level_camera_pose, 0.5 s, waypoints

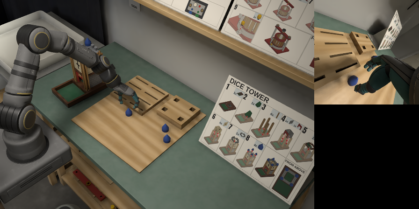R -128 1046 1139, -1 100 1, 94 1 -34, 51, tips 13 8 105, 20 71 105, 5 71 105. Base. Camera 1119, 0 68 73, 100 0 0
R468761535499600501594501466051t500500500i500500500m500500500 B500500500

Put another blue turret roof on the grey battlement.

R468767535500600500594500466042t500504500i500495500m500495500
